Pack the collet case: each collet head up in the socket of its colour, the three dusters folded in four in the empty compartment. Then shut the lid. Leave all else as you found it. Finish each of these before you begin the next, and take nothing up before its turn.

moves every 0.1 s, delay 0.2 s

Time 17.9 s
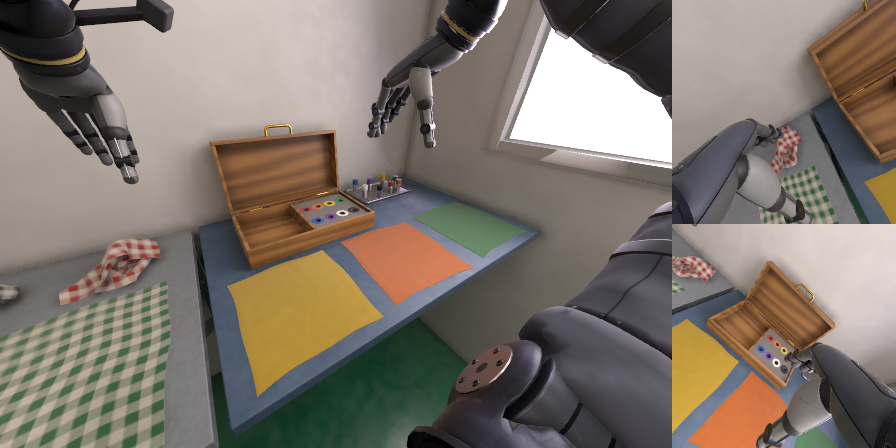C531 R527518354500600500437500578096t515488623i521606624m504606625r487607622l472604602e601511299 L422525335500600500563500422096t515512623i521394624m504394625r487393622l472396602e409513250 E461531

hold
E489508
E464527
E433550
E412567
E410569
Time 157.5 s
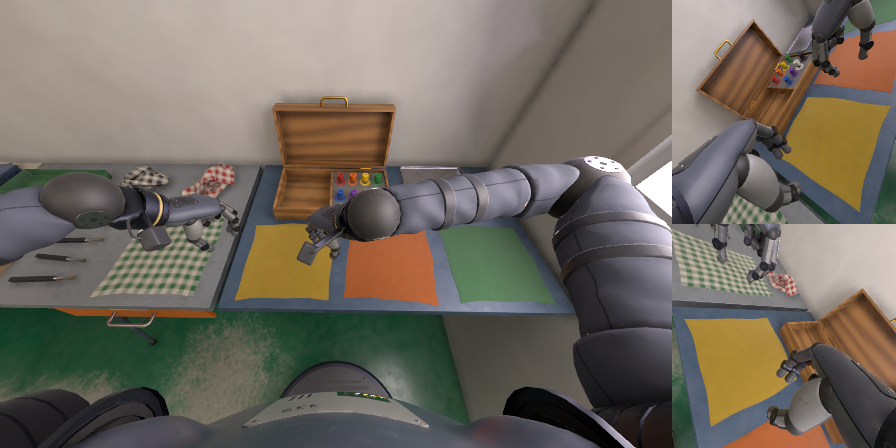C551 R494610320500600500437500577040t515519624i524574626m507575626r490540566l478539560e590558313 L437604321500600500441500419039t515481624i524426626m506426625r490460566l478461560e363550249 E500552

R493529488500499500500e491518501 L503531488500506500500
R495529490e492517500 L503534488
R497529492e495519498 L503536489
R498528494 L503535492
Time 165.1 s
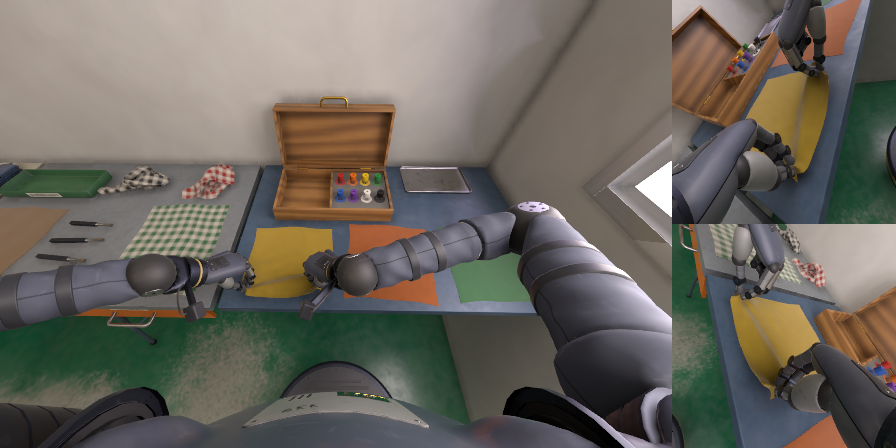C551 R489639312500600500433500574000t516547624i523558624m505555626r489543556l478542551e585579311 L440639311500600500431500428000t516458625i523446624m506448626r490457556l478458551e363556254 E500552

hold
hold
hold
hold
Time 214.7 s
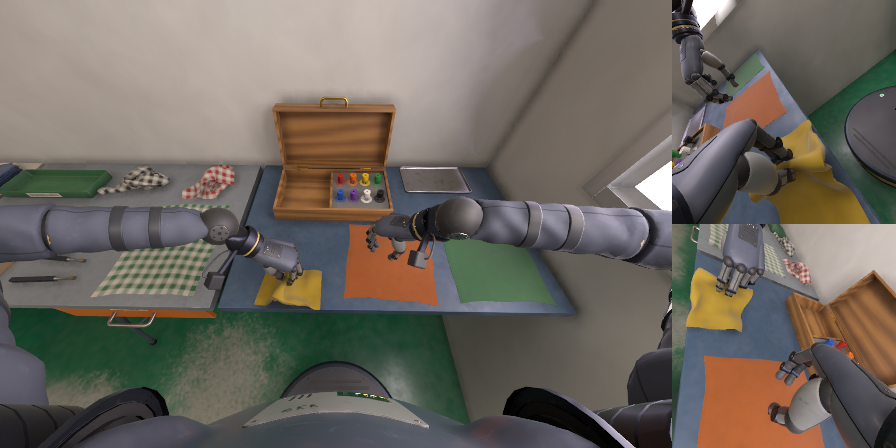C551 R530623326500600500422500563032t515523624i524570626m506570625r490540566l479539559e624559285 L469634313500600500400500504000t514463625i525449625m506448626r490457556l478458551e378555287 E500552

hold
hold
hold
hold
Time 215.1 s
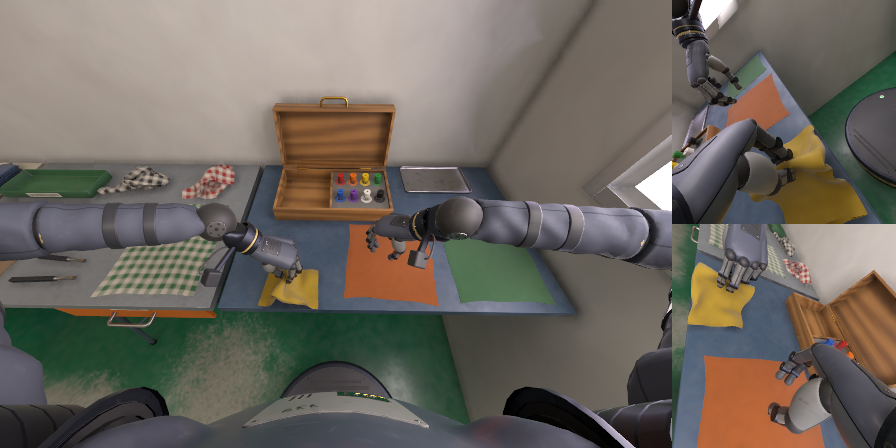C551 R530623326500600500422500563032t515523624i524570626m506570625r490540566l479539559e624559285 L469632313500600500400500504000t514463625i525449625m506448626r490457556l478458551e378555287 E500552

L500499500
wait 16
L500497500
L500493501500499500500
L500489501500498500500
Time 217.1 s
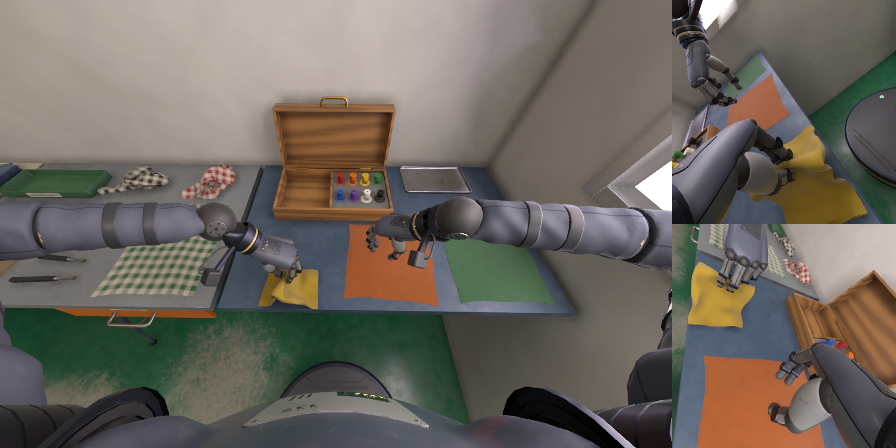C551 R530623326500600500422500563032t515523624i524570626m506570625r490540566l479539559e624559285 L469632313500600500400500504000t514463625i525449625m506448626r490457556l478458551e378554287 E500552

L501487501500498500500
L501484501500498500500
L500481501500497500500
L500479502500496500500
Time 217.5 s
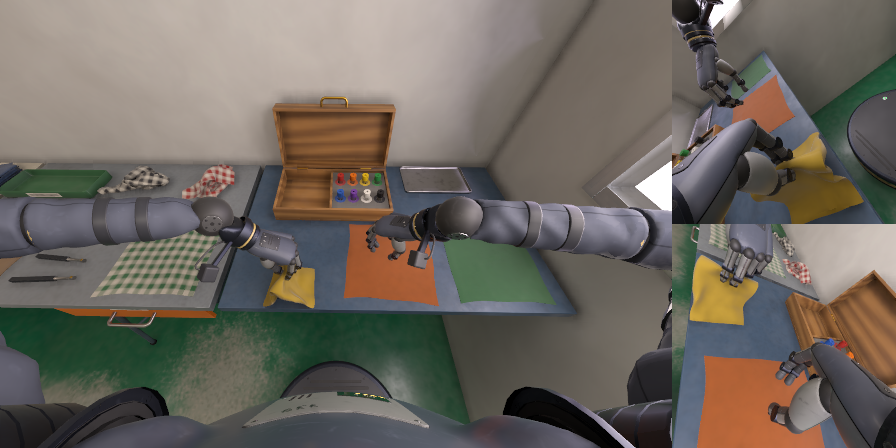C551 R530623326500600500422500563032t515523624i524570626m506570625r490540566l479539559e624559285 L470626314500600500400500501000t514463625i525449625m506448626r490457556l478458551e377552286 E500552

L500477504500496500500
L500480507499495500500e500487499
L501484511500493500500e502489501
L502488512500490500500
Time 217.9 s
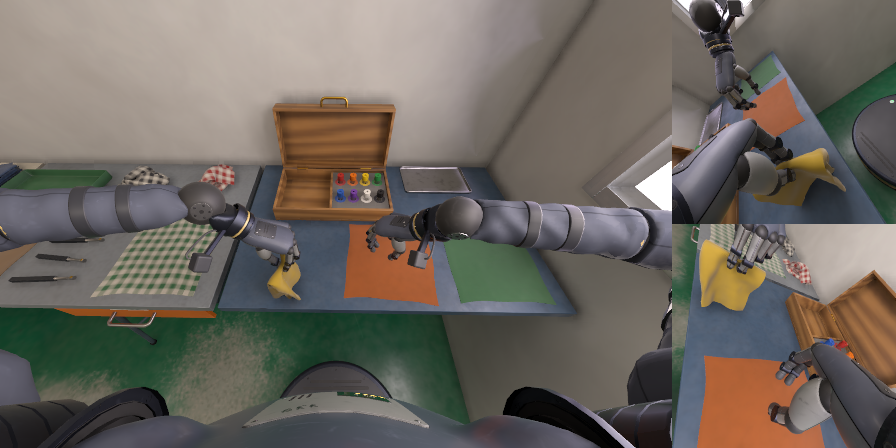C551 R530623327500600500422500563032t515523624i524570626m506570625r490540566l479539559e624559286 L469617316500600500400500494000t514463625i525449625m506448626r490457556l478458551e376548284 E500552

L501491510500487500500
R500499500 L501494511500486500500
L501495512500486500500
L502495514500486500500
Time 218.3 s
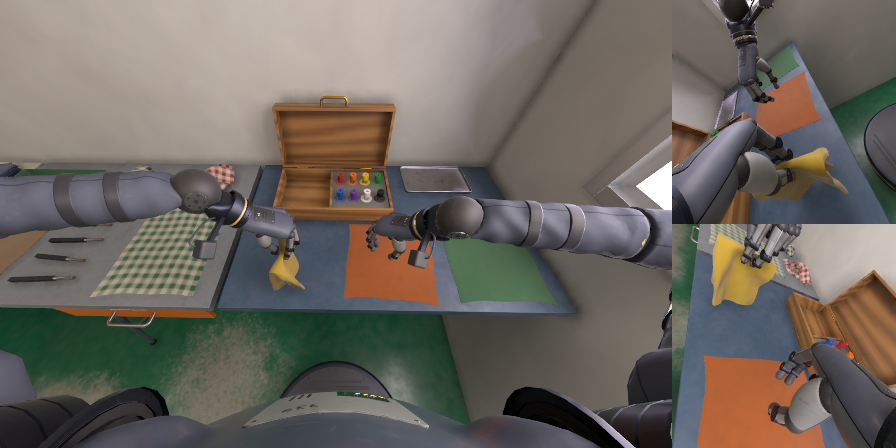C551 R530623326500600500422500563032t515523624i524570626m506570625r490540566l479539559e624559285 L470612321500600500403500477000t514463625i525449625m506448626r490457556l478458551e377545284 E500552

L502495515500487500500
L502495515501487500500
L501494515501486500500
L501494515500486500500
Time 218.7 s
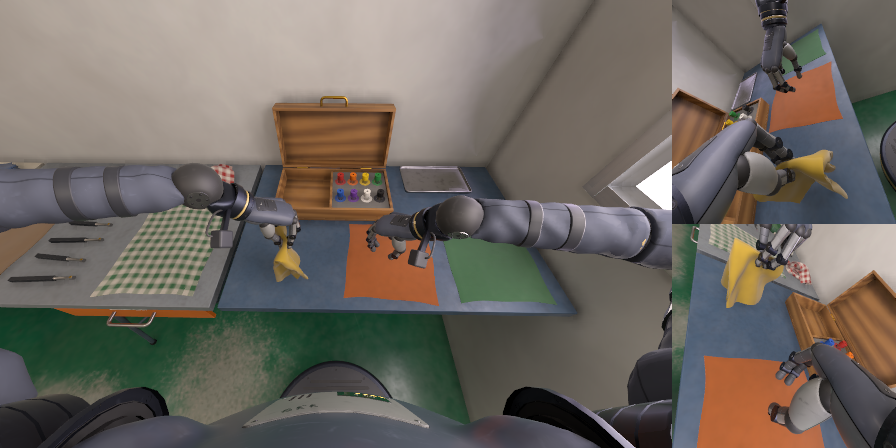C551 R530623326500600500422500563032t515523624i524570626m506570625r490540566l479539559e624559285 L471610327500600500410500457000t514463625i525449625m506448626r490457556l478458551e378543286 E500552

L502495515500487501500e507493508
L502496513500489501500e506494507
L501496511500490500500e505497505
L501497509501491500500e502497503
